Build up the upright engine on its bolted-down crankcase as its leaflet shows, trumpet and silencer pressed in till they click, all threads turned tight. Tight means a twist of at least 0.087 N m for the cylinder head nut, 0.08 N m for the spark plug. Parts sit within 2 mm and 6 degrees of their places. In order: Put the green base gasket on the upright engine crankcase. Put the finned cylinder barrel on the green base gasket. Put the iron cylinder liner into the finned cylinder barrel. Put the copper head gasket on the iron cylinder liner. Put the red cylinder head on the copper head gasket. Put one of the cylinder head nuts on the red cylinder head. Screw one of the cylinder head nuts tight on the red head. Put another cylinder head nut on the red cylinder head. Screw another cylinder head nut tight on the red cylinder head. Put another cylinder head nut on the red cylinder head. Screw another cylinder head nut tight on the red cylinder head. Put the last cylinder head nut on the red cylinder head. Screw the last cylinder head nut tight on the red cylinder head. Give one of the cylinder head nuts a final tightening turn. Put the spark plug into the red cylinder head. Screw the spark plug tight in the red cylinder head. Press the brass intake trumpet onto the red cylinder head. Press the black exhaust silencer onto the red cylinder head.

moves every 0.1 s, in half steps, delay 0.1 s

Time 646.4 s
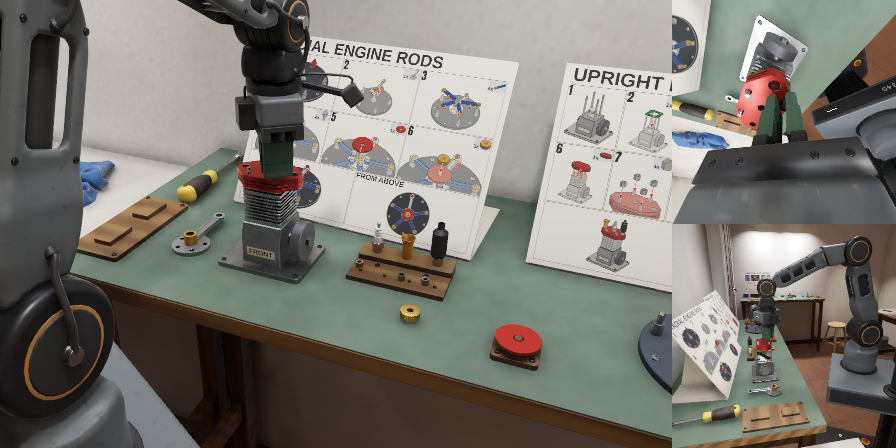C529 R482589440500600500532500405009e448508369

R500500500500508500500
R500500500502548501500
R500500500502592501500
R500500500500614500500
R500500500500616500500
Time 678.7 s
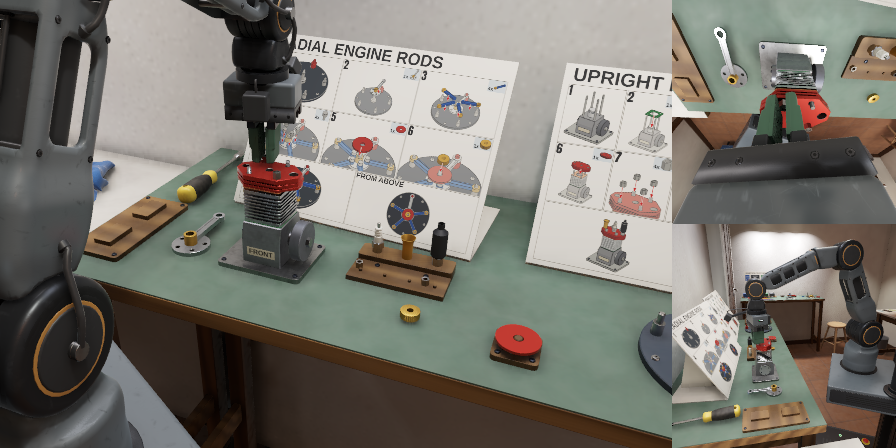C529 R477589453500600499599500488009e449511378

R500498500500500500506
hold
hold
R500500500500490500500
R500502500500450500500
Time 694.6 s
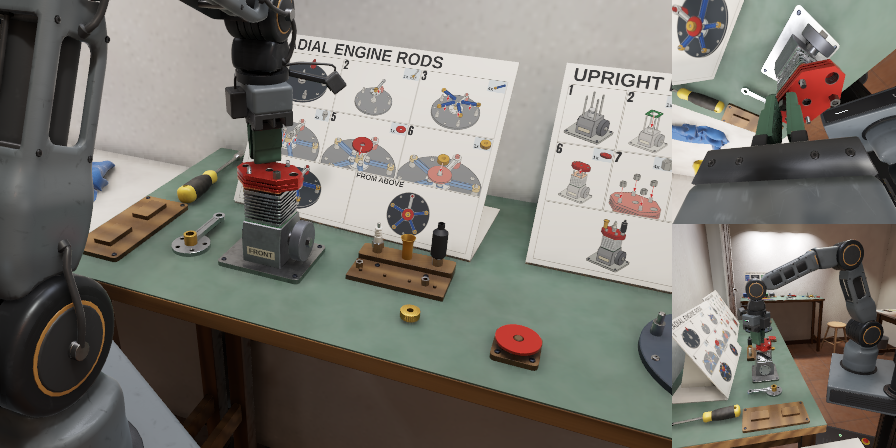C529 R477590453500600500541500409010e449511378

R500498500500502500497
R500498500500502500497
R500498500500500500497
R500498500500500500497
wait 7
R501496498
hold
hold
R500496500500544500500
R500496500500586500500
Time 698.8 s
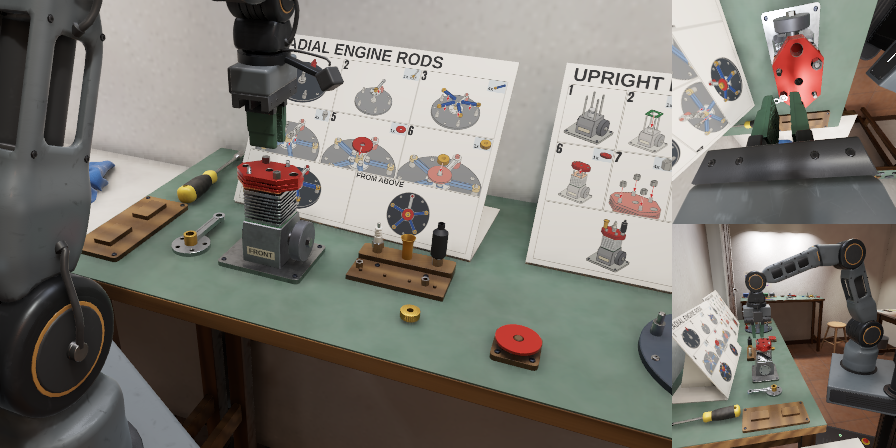C529 R480581452500600500461500408017e449510375

R572508469500578500500
R587534464500594500500
R593544460500602500500
R594548459500604500500
R595548457501606498500
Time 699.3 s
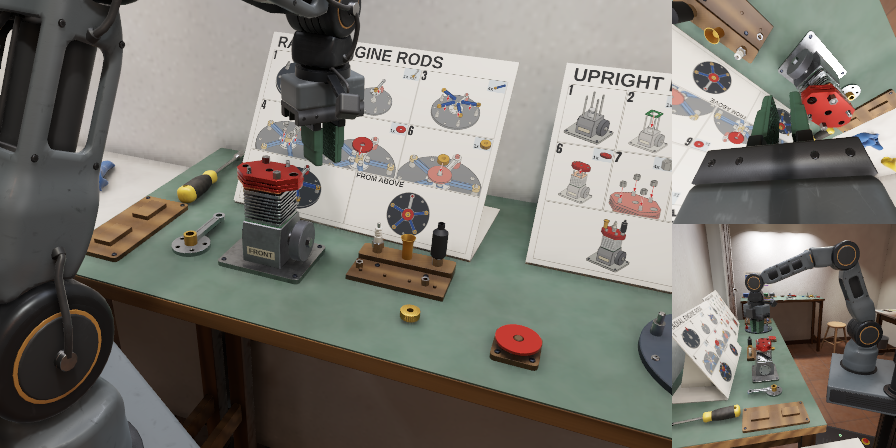C529 R503588442500600500405500469017e457512376

R594548459501604498500
R594548459500604500500
R594548459500604500500
R589548460500598500500
R569552470501578498500
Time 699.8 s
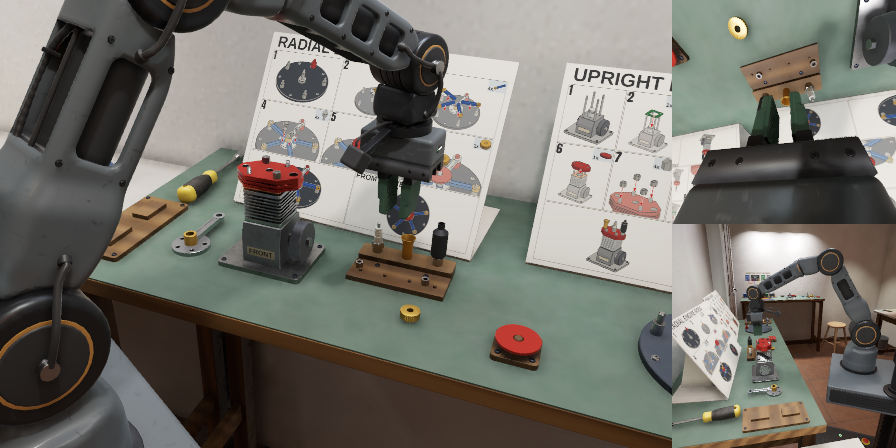C529 R525600432500600500415500553017e467516378

R546554482499552497500
R521548491498524499500
R505538498
R500522500
hold
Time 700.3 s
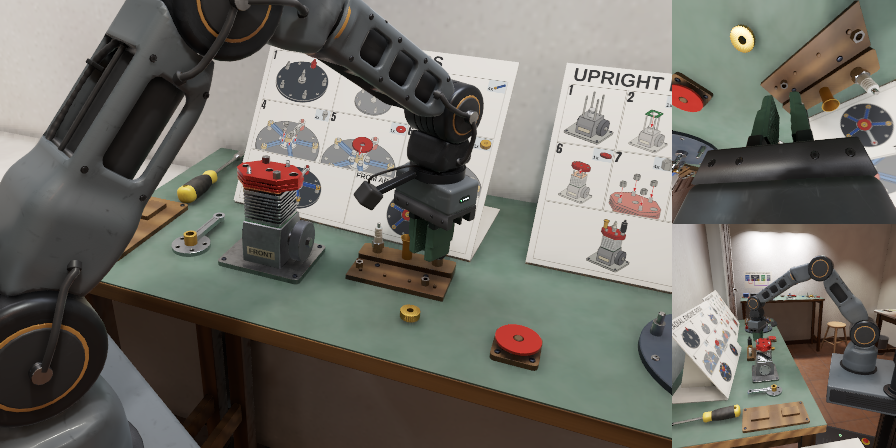C529 R534613428500600500437500577017e476522381

hold
hold
R500508500
R500522500500502500500
R500536500
R500544500501502498500
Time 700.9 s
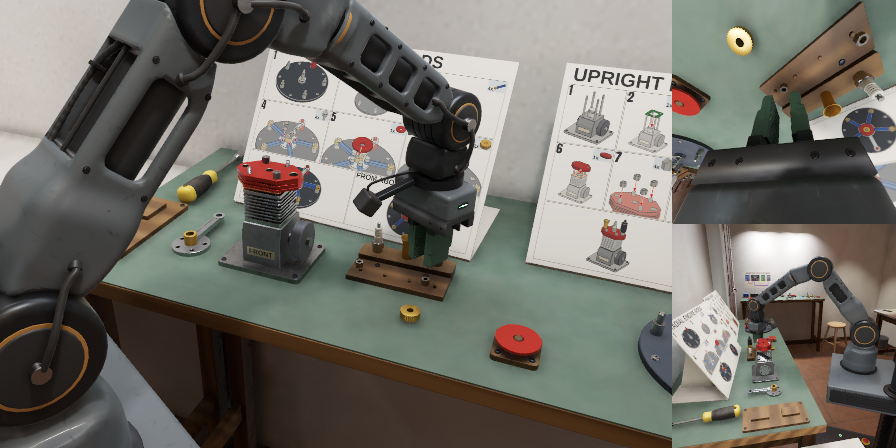C529 R534615428500600500437500577017e477523381

R500538500
R500524500
R500512500
hold
hold
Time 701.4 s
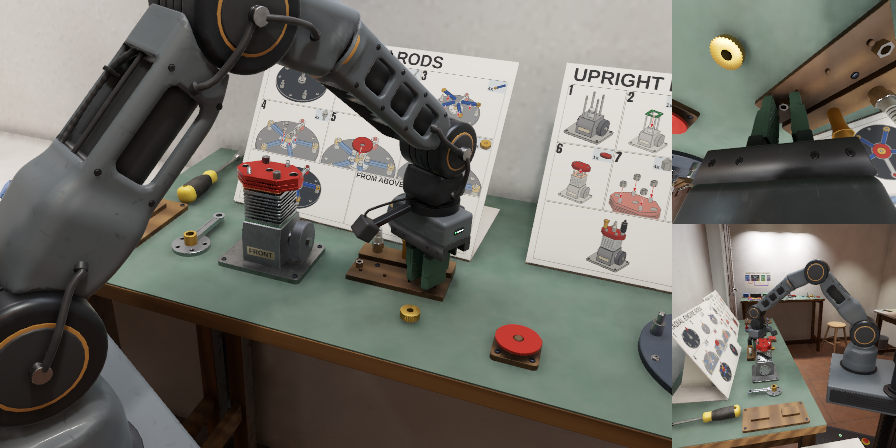C529 R534623428501600500438501578017e479525383

R500498500500500500493
hold
R500500500500500500493
hold
R500500500500500500496
hold
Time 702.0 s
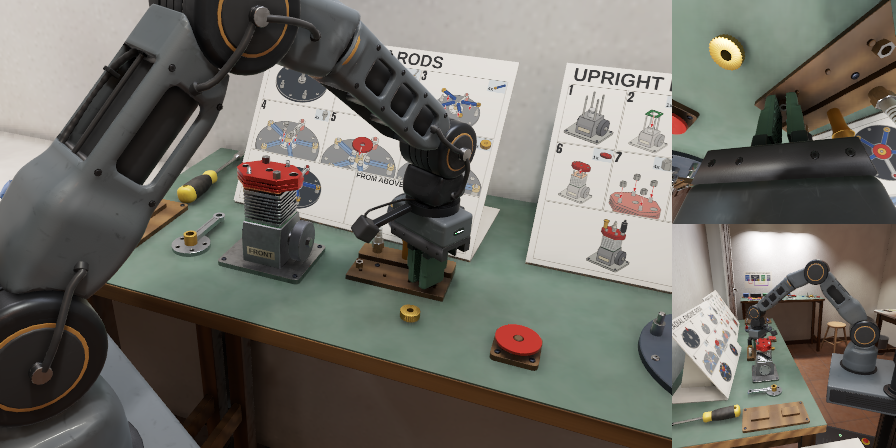C529 R534623428501600500438501578010e479525383

hold
hold
hold
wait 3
R500484500
R498464499
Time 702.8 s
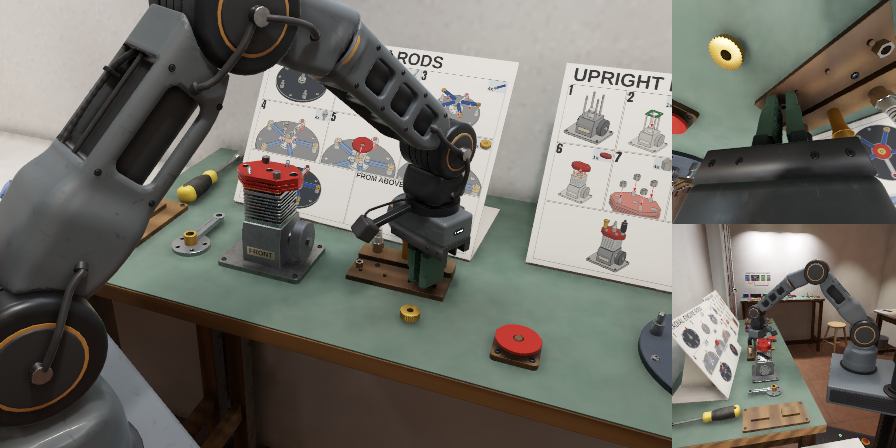C529 R534623428501600500438501578009e478525383

R493436501500490500500
R485414503499474502500
R466410508499446502500
R448420512500420500500
R437440515500402500500
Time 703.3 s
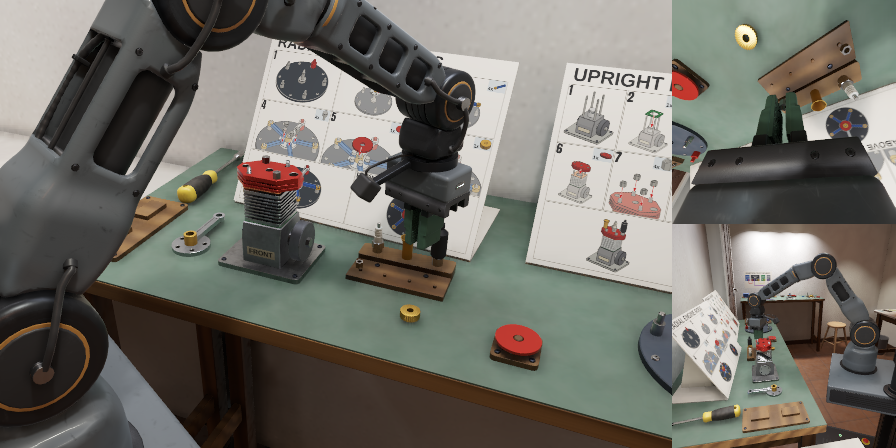C529 R528603430501600500418500557009e469517377

R436460517499396502500
R436470517499394502500
R434472516500394500500
R434474516500394500500
R435474519497394501500
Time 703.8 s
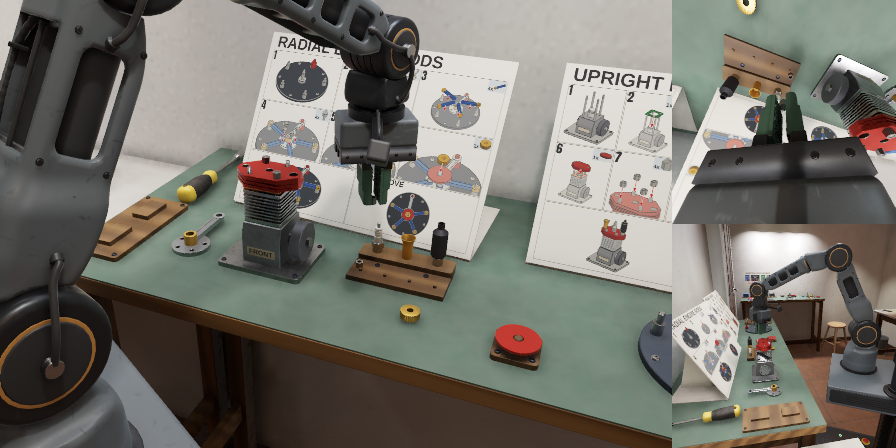C529 R512594434500600501404500473009e460512374

R433474518497392501500
R434472516500392500500
R435472514502394501500
R434472516499392502500
R433474518499392502500
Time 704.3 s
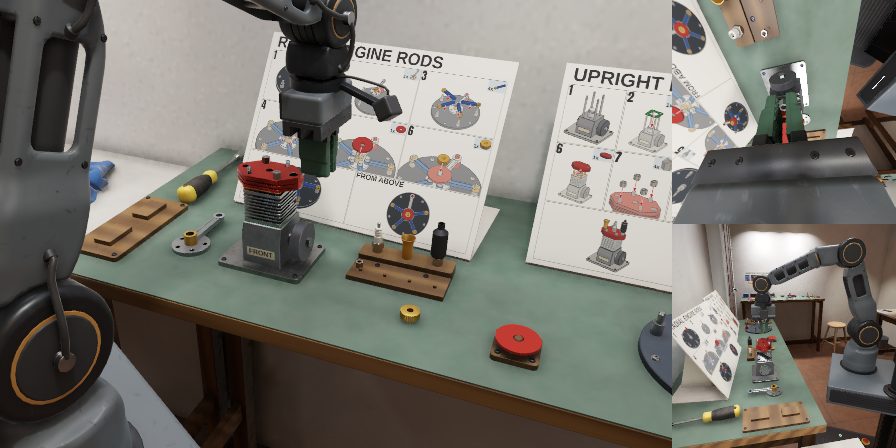C529 R495586438500600500470500405009e451509370

R435474519500394500500
R436474517500394500500
R438478513499398502500
R450498511499418502500
R467518509500446500500
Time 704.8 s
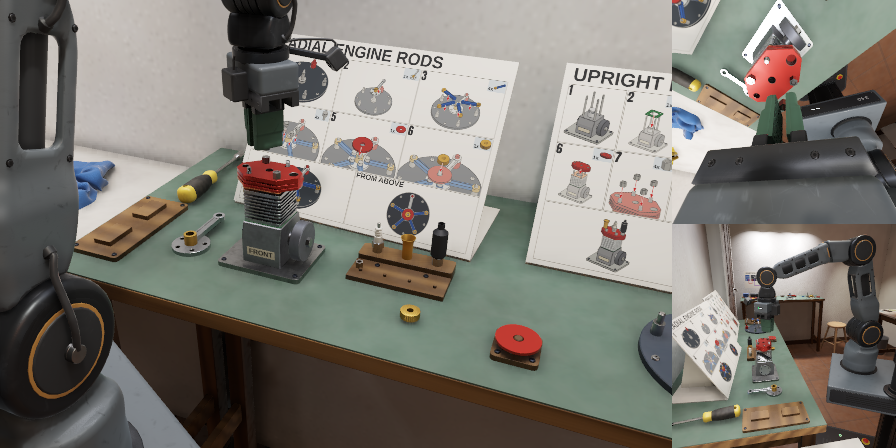C529 R477579443500600500564500423009e446507367

R485530506500472500500
R496534503
R500522500
R501508498
hold
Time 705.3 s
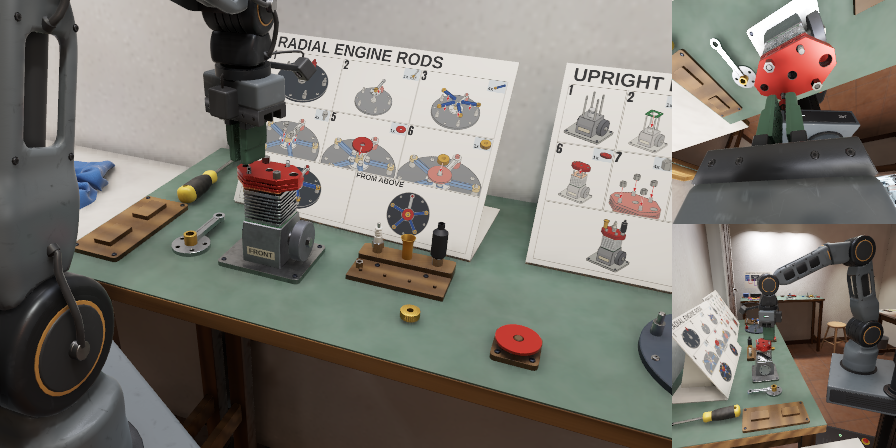C529 R472586444500600499581500442009e445508368

hold
R502506501
R500510500
R500512500
R500512500
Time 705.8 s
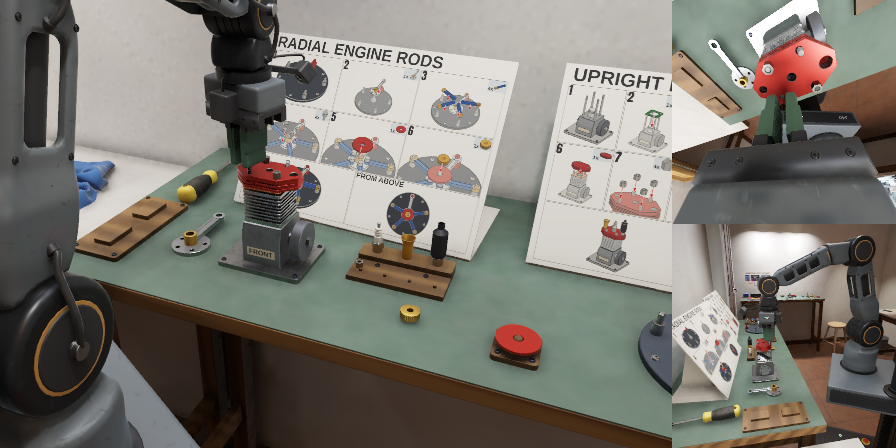C529 R473587444500600499581500441009e445508369

hold
hold
R500502500
R500502500500500500497
R500502500500508500497
R500502500500548500497
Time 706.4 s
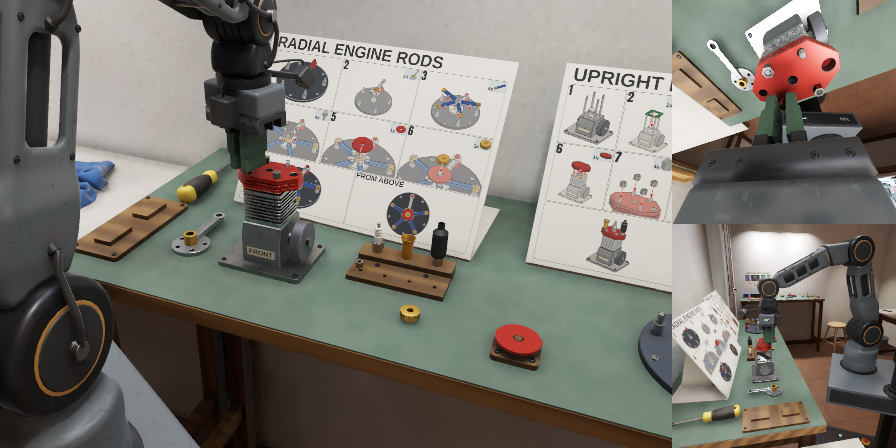C529 R472588444500600500581500442009e446508369

R502502501500594500497
R502502501502616501497
R502502501502620501497
R502502501500620500500
R502502501500620500500
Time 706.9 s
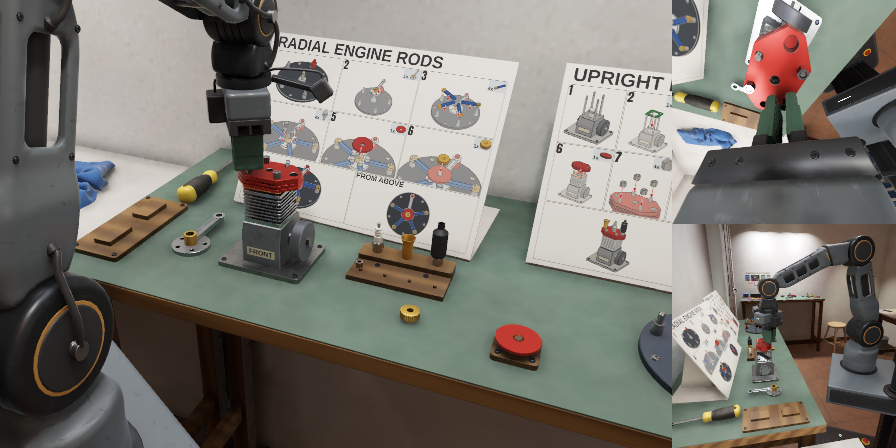C529 R472588444499600500515500401009e446508369

R502502501500620500500
R502502501500620500500
R502502501500622500500
R502502501500622500500
R502502501500620500500
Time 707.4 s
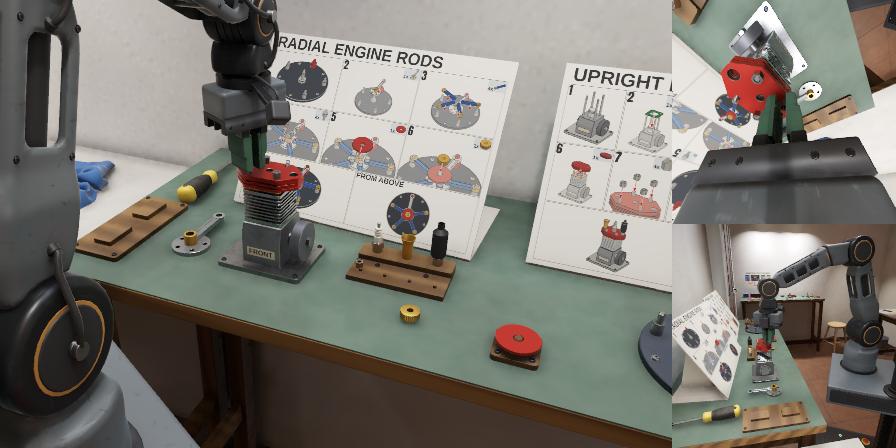C529 R472588444500600500419500442009e446508369

R501502498500620500500
R501502498500620500500
R501502498500620500500
R501502498500622500500
R501502498500622500500
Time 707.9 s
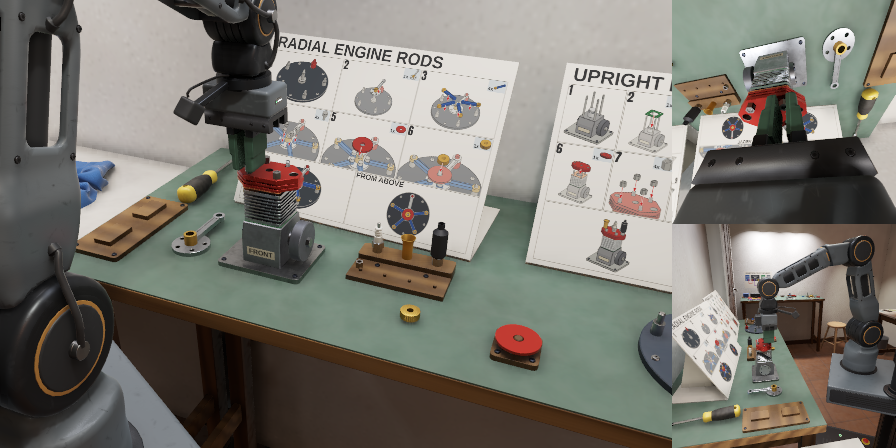C529 R473589444500600500411500546009e446508369

R501502498501620498500
R500502500501620498500
R500502500502620501500
R500502500502622501500
R500502500500622500500
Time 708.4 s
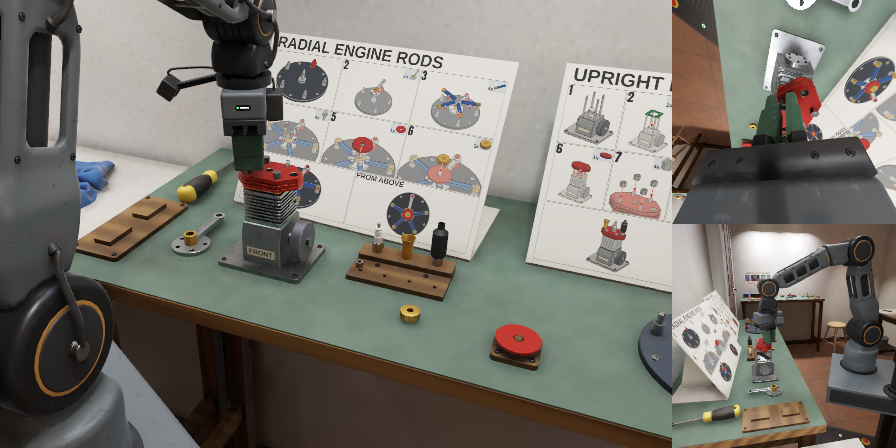C529 R473589444501600500502500600009e446508369

R500502500500620500497
R500502500502620501497
R500502500503620499500
R500502500501622498500
R500502500500614500510
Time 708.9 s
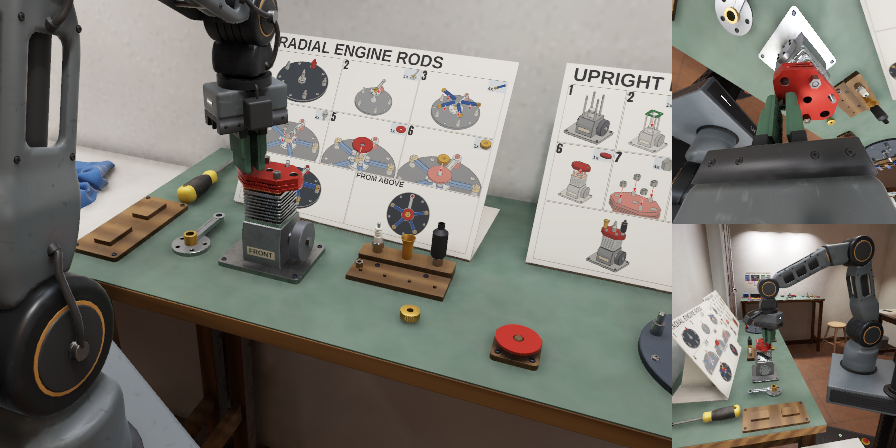C529 R473589444500600500595500533009e446508369

R500502500500572500506
hold
hold
hold
hold
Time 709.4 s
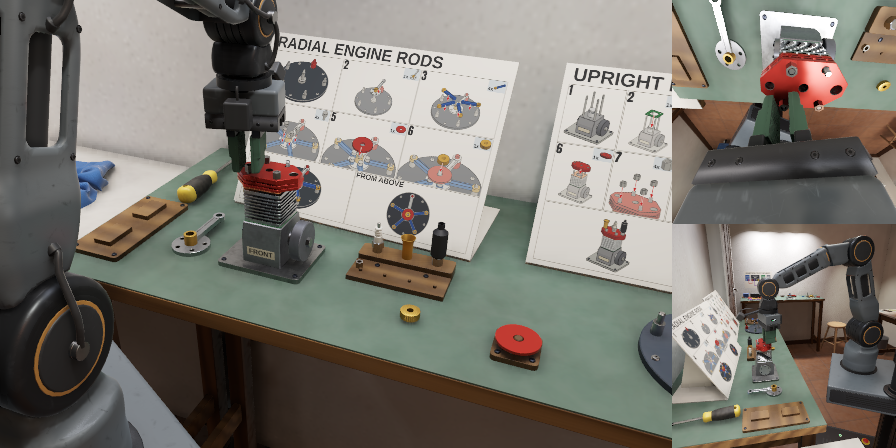C529 R473589444500600499600500490015e446508369

R500500500500492500500
R499500502500452500500
R499500502500410500500
R502498501500388500500
R502498501500382500500
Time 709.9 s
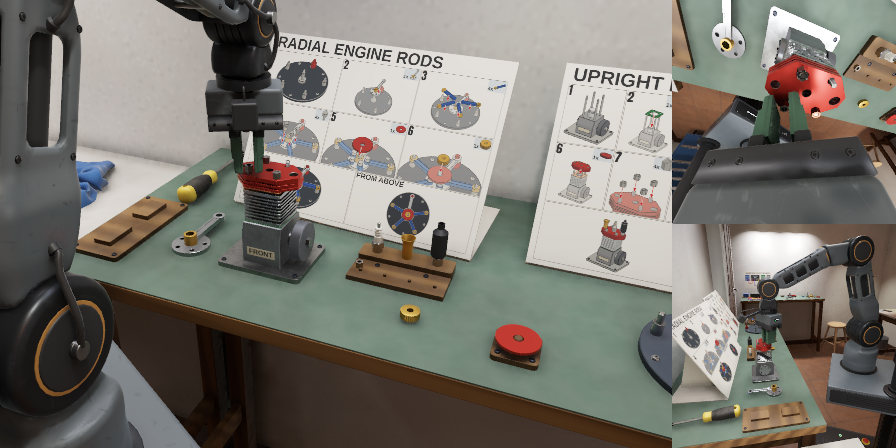C529 R472589444500600499594500534015e446508369

R500500500500382500500
R500500500500382500500
R500500500498382499500
R500500500498384499500
R500500500500384500500
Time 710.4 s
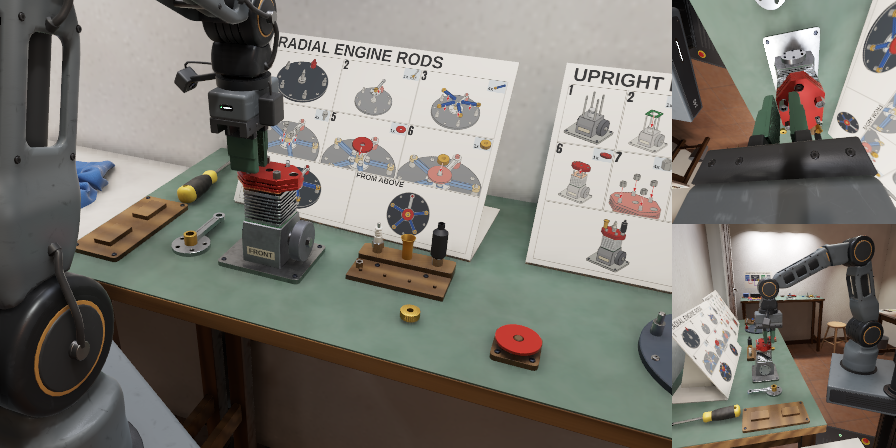C529 R473589444501600500523500597015e446508369

R500500500500382500500
R501500498498382499500
R500500500498382499500
R500500500498382499500
R500500500500382500500
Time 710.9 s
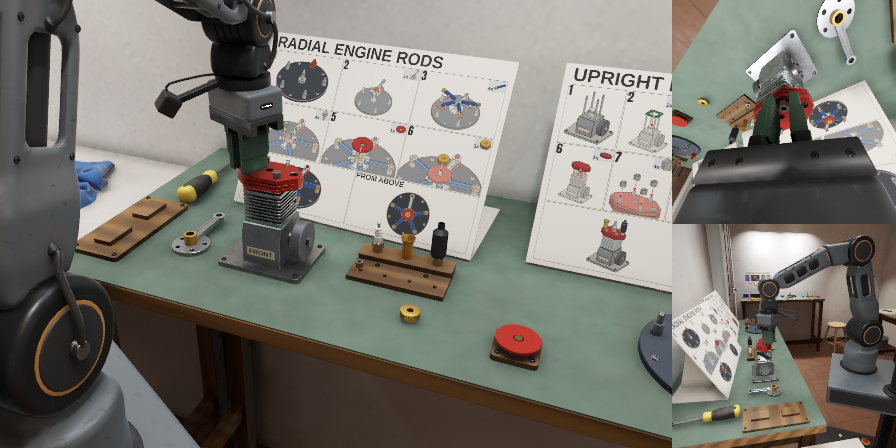C529 R473589444501600500425501566015e445508369

R500500500499382502500
R500500500498384499500
R500500500498382499500
R500500500500382500500
R500500500500382500500
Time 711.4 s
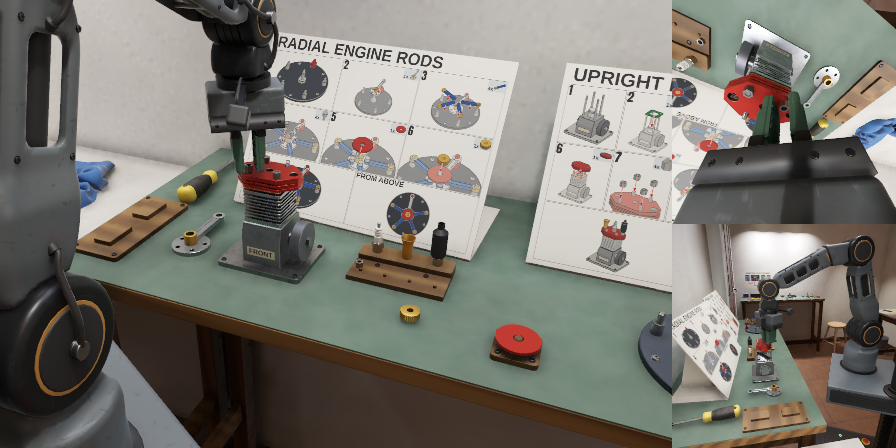C529 R472589444500600500407501463015e445508369

R500500500500382500500
R500500500498384499500
R501500498498384499500
R500500500500382500500
R500500500500390500494
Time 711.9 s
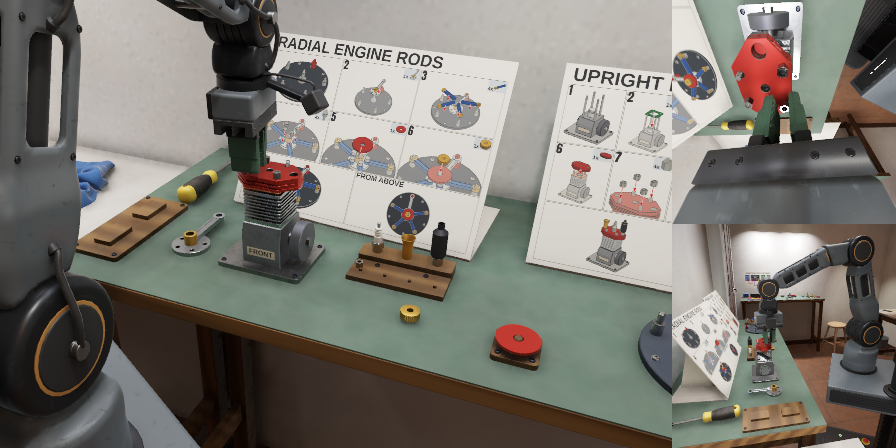C529 R473589444500600500489500401015e446508369

R500500500500430500500
R500500500500474500494
hold
R500500500500500500495
hold
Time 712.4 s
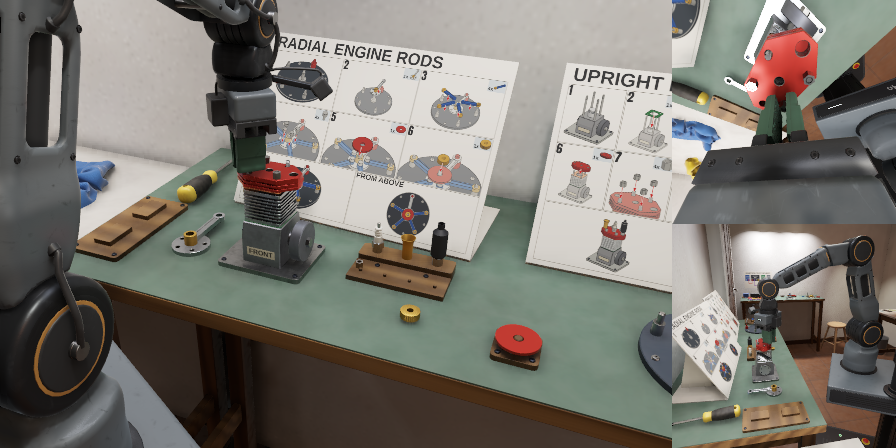C529 R473589444500600500541500409010e446508369

R500500500500508500500
R500500500500550500497
R500500500500592500497
R500500500500612500497
R500500500500616500497
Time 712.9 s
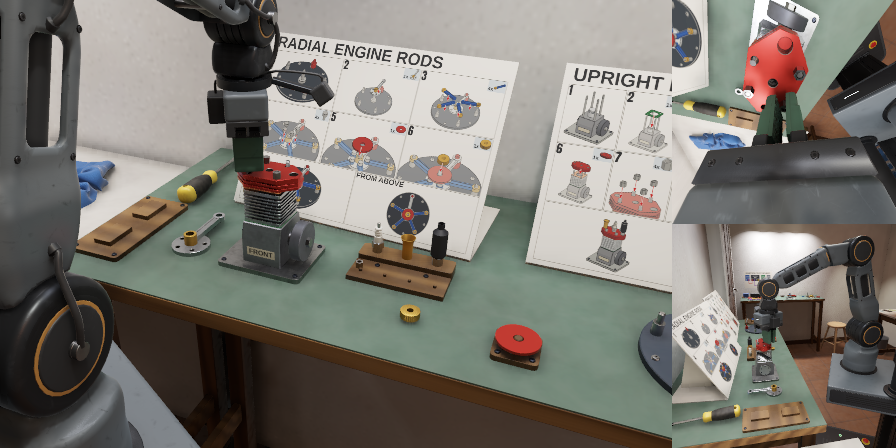C529 R473589444500600500507500400009e446508369

R500500500502618501497
R500500500502618501497
R500500500500618500500
R500500500500616500500
R500500500500618500500
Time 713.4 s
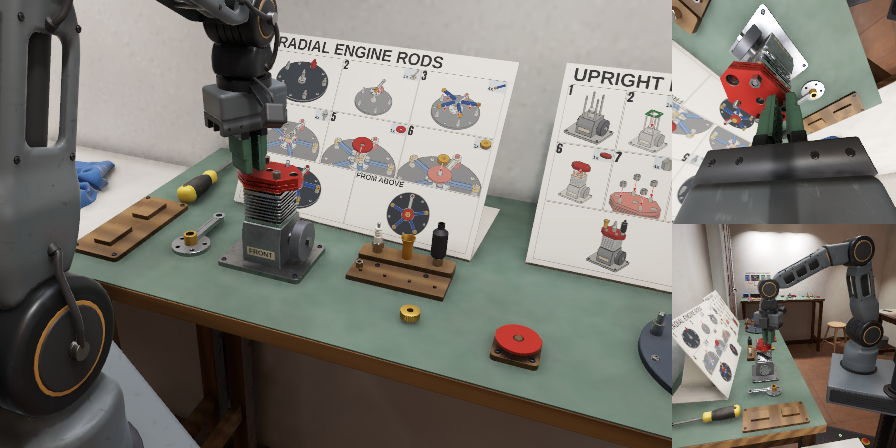C529 R473589444500600500410500456009e446508369

R500500500500618500500
R500500500500618500500
R500500500502618501500
R500500500503616499500
R500500500501618498500
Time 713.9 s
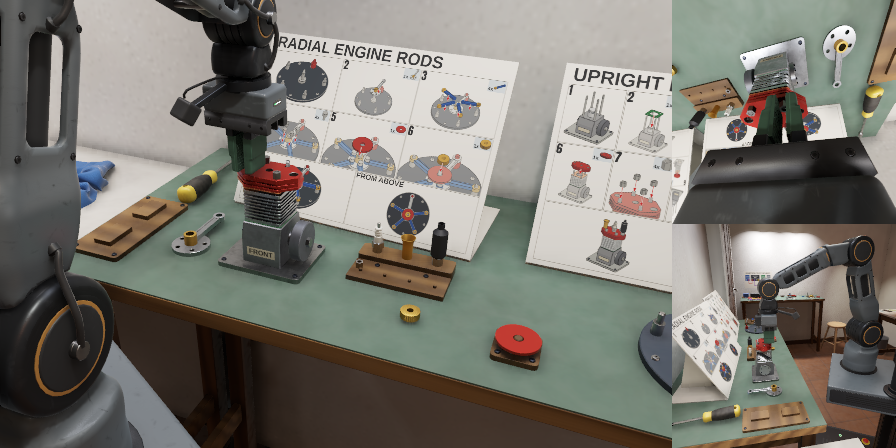C529 R473589444500600500420500560009e445508369

R500500500500618500500
R500500500502618501500
R500500500502618501500
R500500500502618501500
R500500500500618500500
